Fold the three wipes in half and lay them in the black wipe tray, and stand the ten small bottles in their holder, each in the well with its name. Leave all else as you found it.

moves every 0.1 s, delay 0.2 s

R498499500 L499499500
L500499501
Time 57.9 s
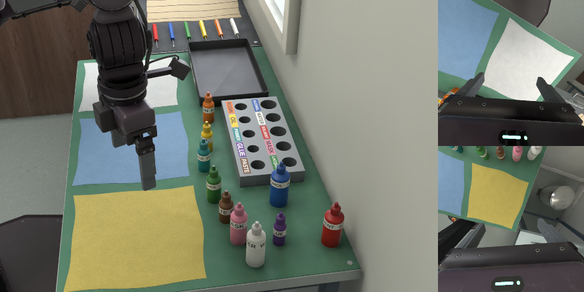C538 R469645422500600500551500414110e401544419 L439674564500600500449500586110e356652582

L503498502502502497500
R499499501 L510495503504504494500
L517492505506506490500
L524488506509509486500
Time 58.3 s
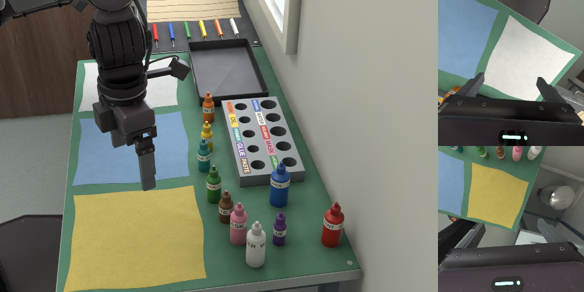C538 R469645422500600500551500414110e401544419 L441673564504600503452499588110e357651583

L529484505511513483500
L534480502512516481500
L535477499513518479500
L534476495513522478500
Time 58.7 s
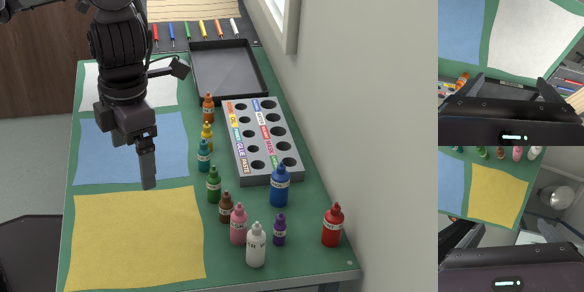C538 R469645423500600500551500414110e401544419 L452668566525596515465495594110e360650591

L531477491514525479500
L526480487514528481500
L518486484514530484500e516474539
L509496485514532488500e516468543
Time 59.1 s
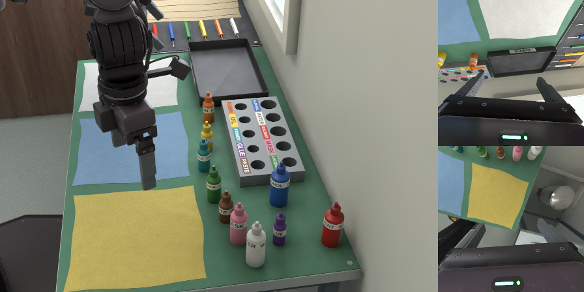C538 R469645423500600500551500414110e401544419 L467658563559578519495480598110e367644606

L499507491514532493500e512464543
L489517499513531499500e508462540
L480525509513529504500e504459538
L471532522513526510500e500458535
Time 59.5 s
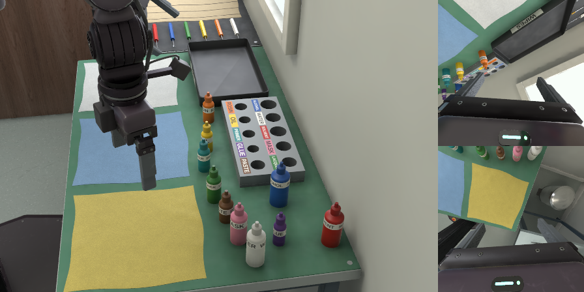C538 R469645423500600500551500414110e401544419 L470658558575566502535458583110e373630625

L464535534512522515500e497457531
L458533545511517518500e493458528
L453529554510512520500e490458525
L450524558508508522500e488460521
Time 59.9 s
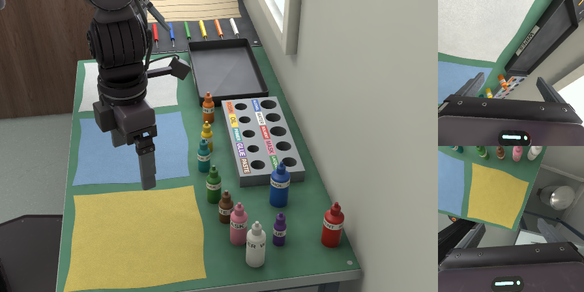C538 R469645423500600500551500414110e401544419 L455674572558581490572455553110e372607644

L449517558507504522500e487463517
L449510556506500522500e487467514
L450505550504498520500e486471510
L454500543503496518500e486477508
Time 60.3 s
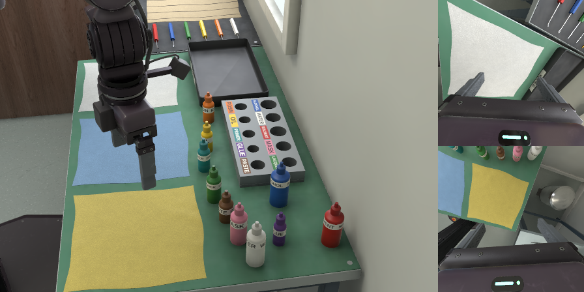C538 R469645423500600500551500414110e401544419 L436681594533594495586473544110e367594651

L459497535502496516500e488481506
L466496527502496513500e492484504
L474496520502496509500e494487503
L482497513501497506500
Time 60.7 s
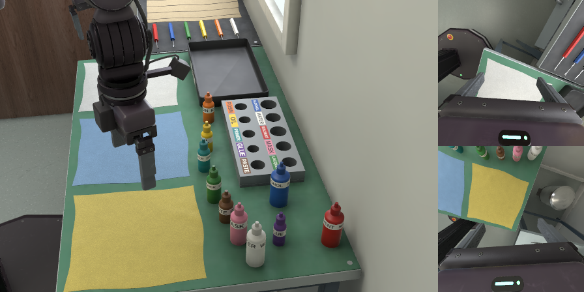C538 R469645423500600500551500414110e401544419 L415681612506600499587495548110e358582655

L489498507500499504500
hold
hold
hold
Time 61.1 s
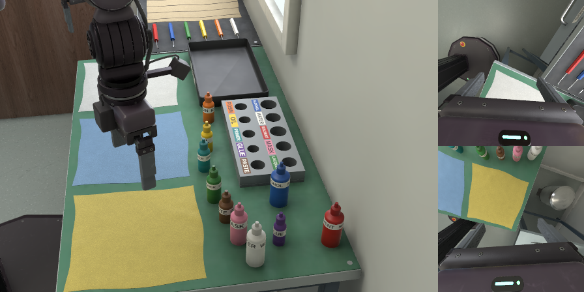C538 R469645423500600500551500414110e401544419 L410680616500600500586500551110e357580656

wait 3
L498499501
hold
hold
L499500500
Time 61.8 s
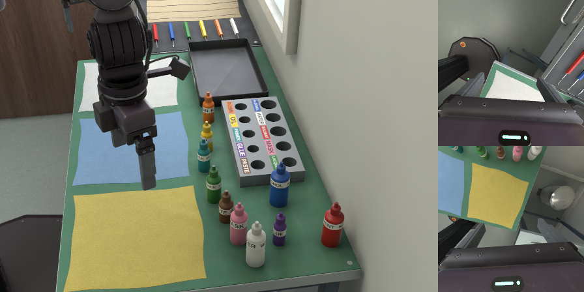C538 R469645423500600500551500414110e401544419 L410680616500600500586500550110e357580656

R499500501
R499502503
R499505506501499500500
R500509510503498501500
R502512514504498502500e511512494
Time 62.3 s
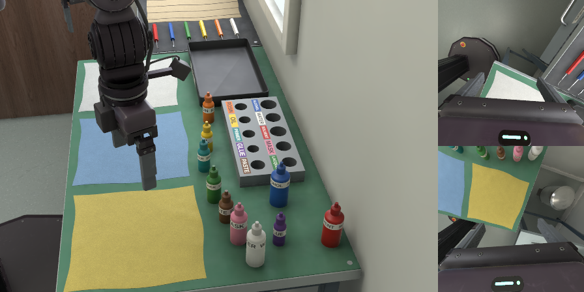C538 R469646423500600500551500414110e401544419 L410680616500600500586500550110e356580656

R502516519504498502500e513516493
R503519523504497502500e515517494
R502521527505496502500e517519495
R503522532506495502500e520522496
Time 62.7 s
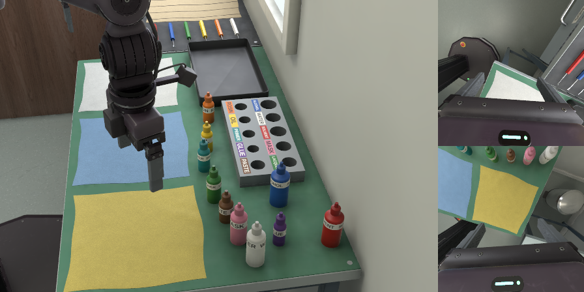C538 R470653430497600506554507416110e405549417 L410680616500600500586500550110e357579656

R503524537506494503500e524526497
R502525542506493503500e526527499
R502525546506492503500e529527502
R501524551506491503500e529529503
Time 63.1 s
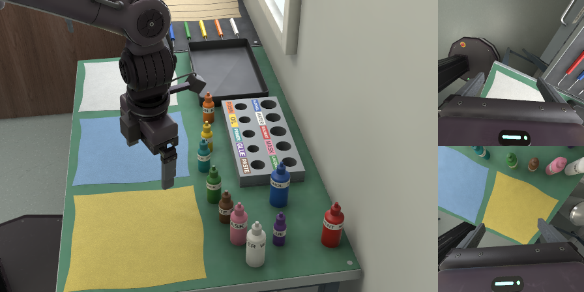C538 R472663445491599514560516422110e414558415 L410680616500600500586500550110e357580656

R499523555507490503500e532531508
R498521558506489503500e535530512
R496519560506488503500
R494516562505487502500
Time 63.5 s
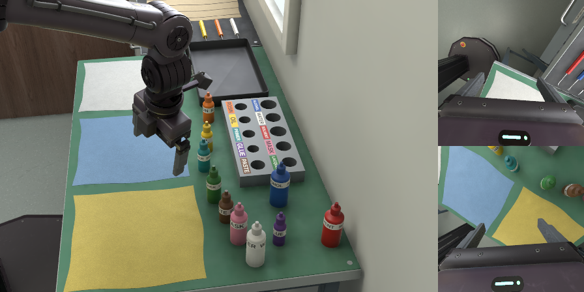C538 R472674468483596522569527433110e426571417 L410680616500600500586500550110e356580656

R491514563505486501500
R489511564504485501500e536524529
R487508563503485501500e537521535
R486505562503484499500e535517538
